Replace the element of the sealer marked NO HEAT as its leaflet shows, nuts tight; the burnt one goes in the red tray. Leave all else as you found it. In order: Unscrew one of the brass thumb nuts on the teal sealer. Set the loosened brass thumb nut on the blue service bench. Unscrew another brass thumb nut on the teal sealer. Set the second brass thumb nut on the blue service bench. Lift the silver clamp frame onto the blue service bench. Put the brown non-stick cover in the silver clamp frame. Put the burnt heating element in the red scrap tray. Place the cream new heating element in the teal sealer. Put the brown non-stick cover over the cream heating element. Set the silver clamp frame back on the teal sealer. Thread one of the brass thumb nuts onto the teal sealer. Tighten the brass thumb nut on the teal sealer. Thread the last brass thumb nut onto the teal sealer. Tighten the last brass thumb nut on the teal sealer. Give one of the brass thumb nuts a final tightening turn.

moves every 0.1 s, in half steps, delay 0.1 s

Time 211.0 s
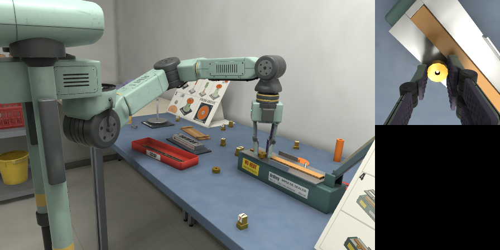C516 R558577454500600500593500464024e485528506

R500500500500616500500
R500500500500618500500
R500500500500616500500
R500500500500616500500e500500500
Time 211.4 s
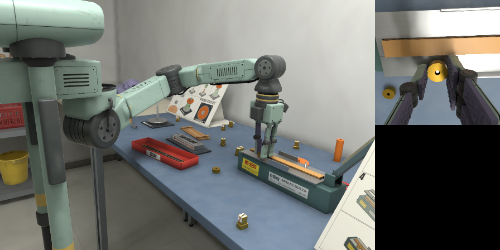C516 R558577454500600500531500405024e487533507

R501500498500614500500
R501500498502618501500e503504499
R501500498500616500500e499492497
R501500498500614500500
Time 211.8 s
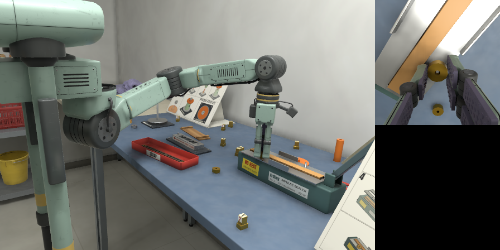C516 R558577455500600500447500415024e487532507

R501500498500614500500e502506501
R501500498500614500500e497494501
R501500498500618500500
R501500498500616500500e499504502
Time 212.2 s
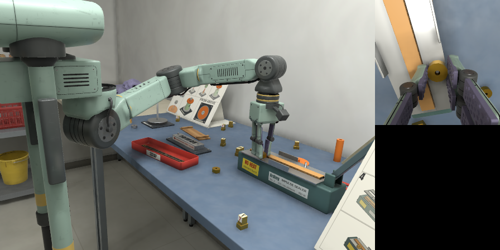C516 R558577455500600501401500486024e487533507

R499500497500616500500e494492501
R499500497499616502500
R499500497499614502500e504510500
R499500497500616500500e498494499
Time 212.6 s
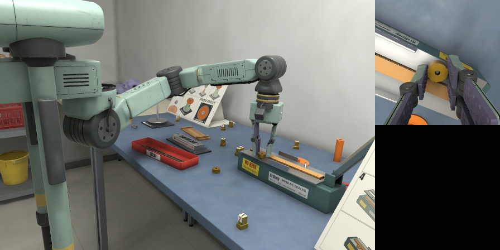C516 R558577455500600500433500574024e487534507

R499500497500618500500
R498500499500618500500e504510500
R498500499499616502500e498492499
R498500499499614502500
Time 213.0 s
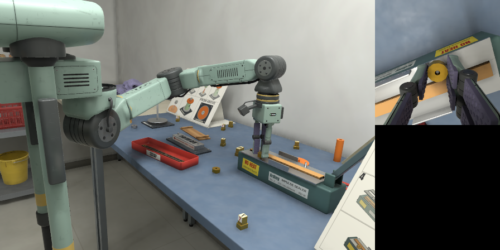C516 R558577454500600500504500600024e487533507

R498500499500590500500
R498500499500544500500
hold
hold
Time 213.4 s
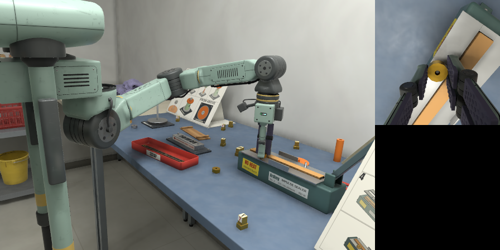C516 R558577454500600500544500590024e487535507

R498500499500500500510
R498500499500500500509
hold
R500500500500498500500
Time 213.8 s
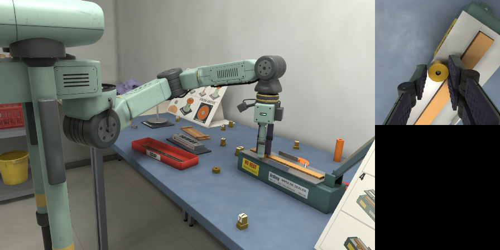C516 R558577454500600500544500590034e487535507

R502500501500490500500
R500500500500450500500
R500500500500408500500e492474497
R500498500500388500500
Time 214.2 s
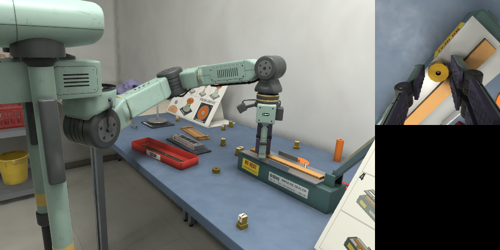C516 R558577454500600500498500600034e486532507

R500498500500384500500
R500500500500386500500
R500500500500386500500
R500500500498384499500
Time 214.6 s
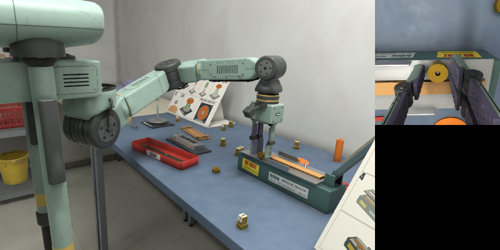C516 R558577454500600501430500571034e485525506

R500500500498384499500e494488498
R500500500500386500500e498494499
R500500500500384500500e503502499
R500500500500384500500e500502500
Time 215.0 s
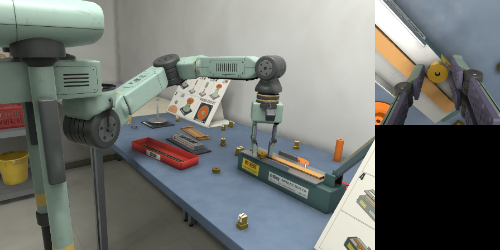C516 R558577454500600500400500491034e484524505

R500500500500386500500
R500500500500386500500e500500500
R500498500500386500500
R500502500500384500500e501506503
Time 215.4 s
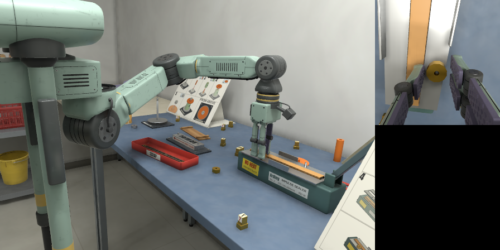C516 R558577454500600500441500419034e484523505

R501500503500382500500e501504503
R500500500500384500500e502504501
R502502501500384500500e502506501
R500500500501386498500
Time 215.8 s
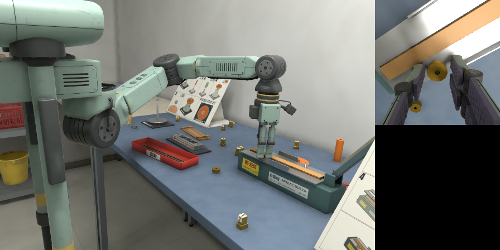C516 R558577454500600500526500403034e484524505

R500500500500386500500e499502502
R500500500500384500500
R500502500500384500500e503508502
R500498500500382500500e502504501
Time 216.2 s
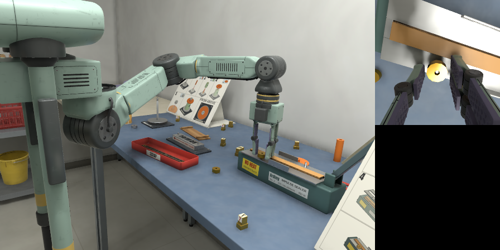C516 R558577454500600500590500457034e484523505

R500500500500384500500e499496497
R500500500500384500500e500500500
R500500500500392500483
R500500500500430500500
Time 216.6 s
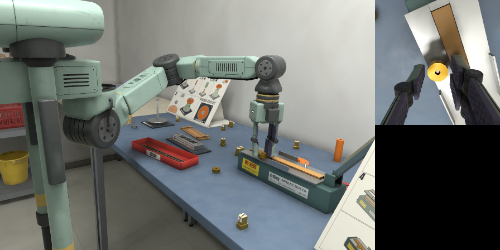C516 R558577454500600500589500546029e484522505

R500500500500474500500
R500500500500492500500
R500500500500506500500
R500500500500548500500
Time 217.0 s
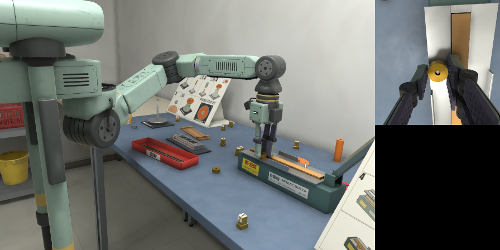C516 R558577454500600500587500549025e483521505

R500500500500592500500e509532508
R501500498500612500500
R501500498500616500500
R501500498500614500500
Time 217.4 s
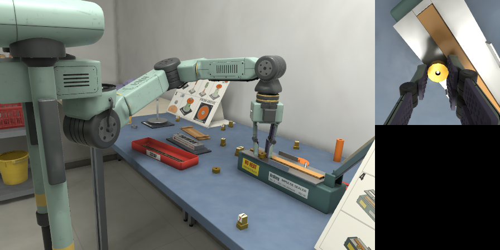C516 R558577454500600500597500475024e485528506

R501500498500618500500
R501500498499616502500e512534503
R501500498499614502500e507514500
R501500498500616500500e497496501
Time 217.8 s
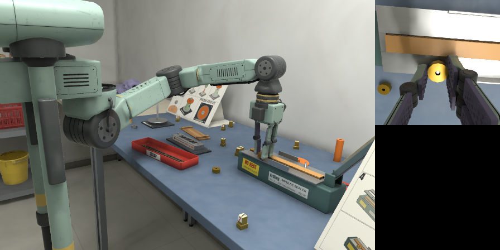C516 R558577455500600500543500410024e487533507

R499500497500616500490
R499500497500616500500e502506501
R499500497499618502500e498494499
R499500497499618502500
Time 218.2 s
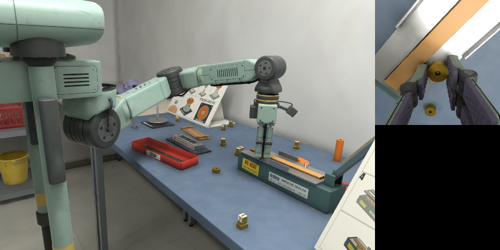C516 R558577455500600500457500410024e487533507

R499500497500614500500e500500500
R499500497500614500500e498492499
R498500499500618500500
R498500499500616500500e503504499
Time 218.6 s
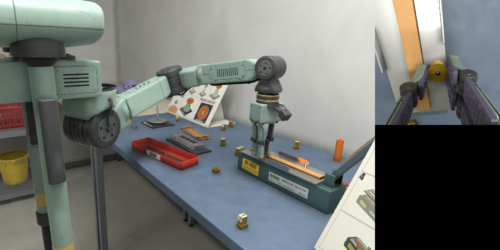C516 R558577454500600500403500474024e487533507

R498500499500616500500e498492499
R498500499500614500500
R498500499500614500500e501498498
R498500499500614500500e498492499
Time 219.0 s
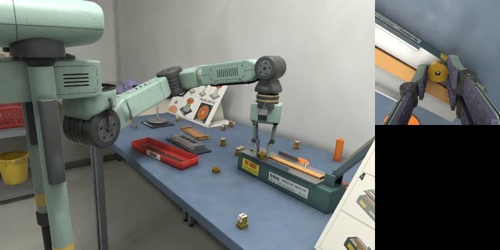C516 R558577454500600500418500557024e487533507

R498500499500618500500
R500500500502618501500e503504499
R500500500502616501500e499492497
R500500500500614500500
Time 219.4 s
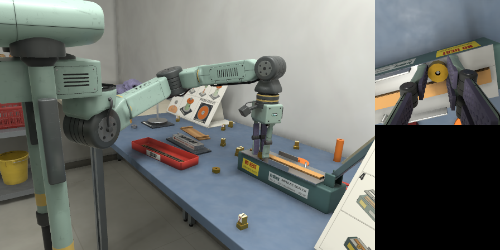C516 R558577454500600500491500600024e487533507

R500500500500608500500
R500500500500566500500
R500500500500524500500
hold
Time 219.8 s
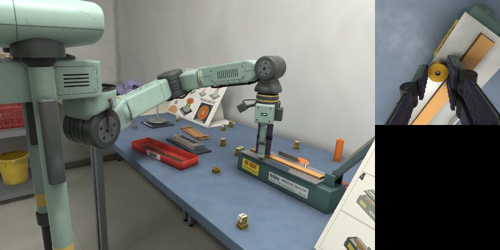C516 R558577454500600500542500591024e487536507

hold
R500500500500500500510
R500500500500500500509
hold
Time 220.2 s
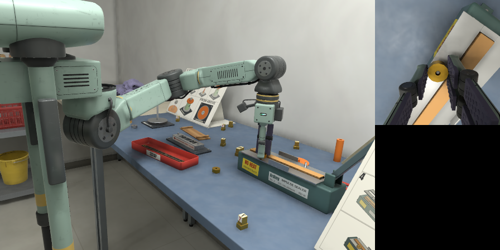C516 R558577454500600500543500590032e487536507

hold
R500500500500492500500
R500500500500452500500
R500500500500408500500
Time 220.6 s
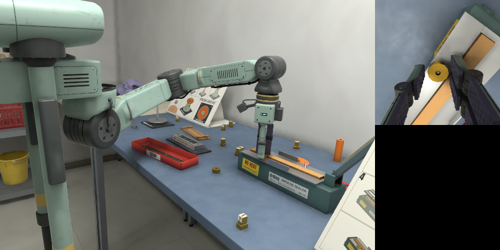C516 R558577454500600500528500596033e487535507

R500498500500388500500
R500500500500386500500
R500500500500384500500e490464494
R500500500500386500500
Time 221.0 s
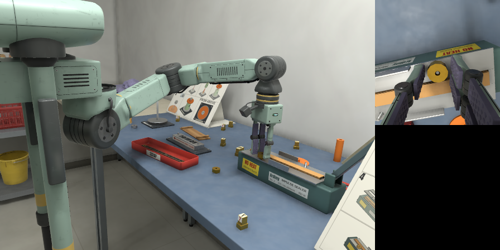C516 R558578454500600500446500584033e485528506

R500498500500384500500
R500500500500384500500
R500500500500386500500e497494501
R500500500498384499500
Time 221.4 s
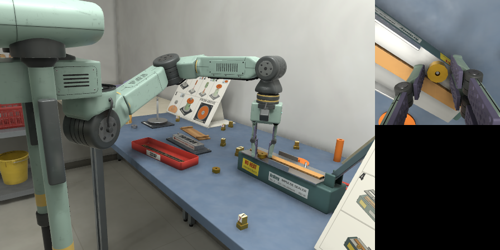C516 R558577454500600500400500502033e484523505

R500500500498386499500e501506503
R500500500500386500500e502506501
R500500500500382500500e504502498
R500500500500384500500e500502500
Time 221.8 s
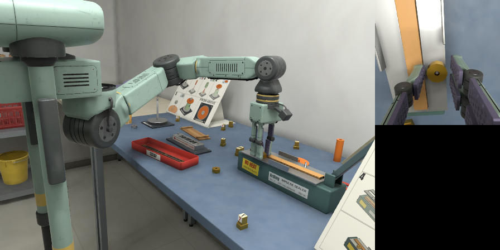C516 R558577454500600500426500432033e484523505

R500500500500386500500
R500500500500386500500e500500500
R500498500500384500500e502502501
R500500500500384500500e502504501
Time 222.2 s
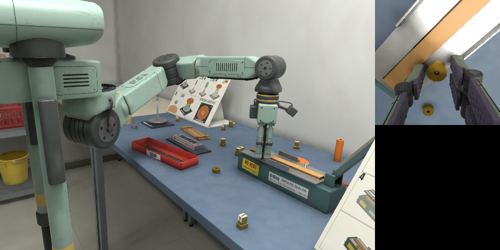C516 R558577454500600500515500401033e484523505

R500500500500384500500e500502500
R500502500500384500500e498496499
R500500500500384500500e502502501
R500500500500384500500
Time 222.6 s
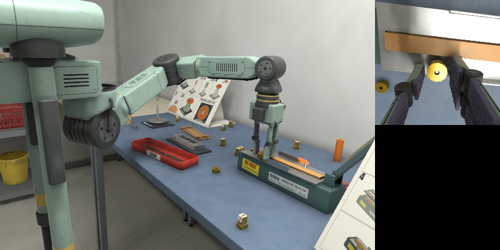C516 R558577454500600500579500438033e484523505

R500500500500384500500e502506501
R500500500500384500500
R500500500500384500500e496484495
R500500500500392500483
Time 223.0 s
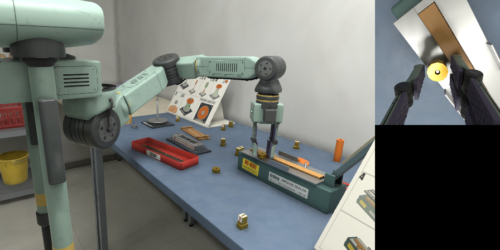C516 R558577454500600500598500521033e483521505

R500500500500432500500
R500500500500474500500
hold
R500500500500506500500
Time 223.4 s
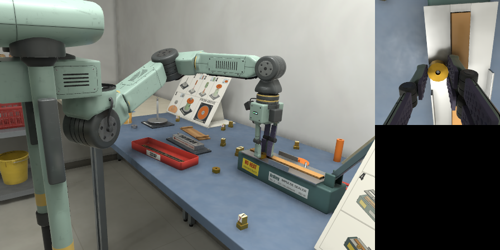C516 R558577454500600500586500551025e483519504

R500500500500546500500
R500500500500592500500
R500500500500612500500
R500500500500614500500
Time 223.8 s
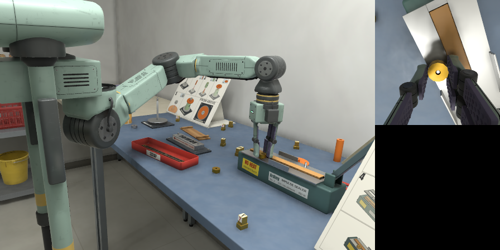C516 R558577454500600500600500496025e484523505

R502500501500616500500e512538507
R502500501500614500500
R501500498500614500500
R501500498500618500500
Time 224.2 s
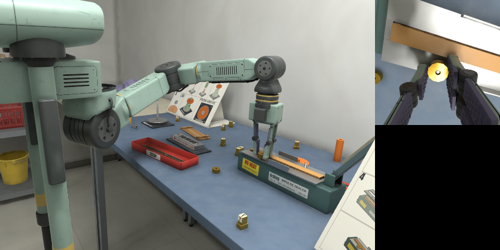C516 R558577455500600500562500421025e486531507

R501500498500618500500
R501500498500614500500e507504497
R501500498500616500500e501496498
R501500498500616500500
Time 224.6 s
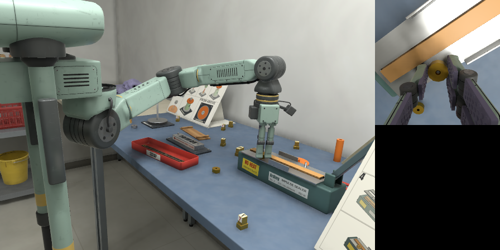C516 R558578455500600500478500402025e486533507

R501500498500614500500e502494497
R499500497500614500500
R499500497500618500500
R499500497500616500500e499492497
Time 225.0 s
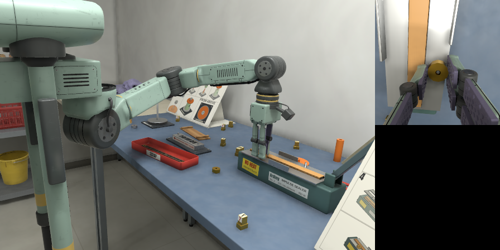C516 R558578455500600500412500453025e487534507

R499500497500618500500
R499500497500618500500
R499500497500616500500e497494501
R498500499500614500500e496486500
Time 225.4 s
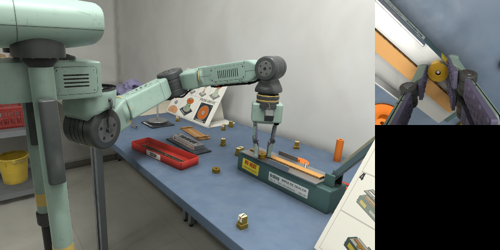C516 R559578455500600500408500539025e487533507

R498500499500614500500
R498500499500616500500e498494499
R498500499500618500500
R498500499500614500500
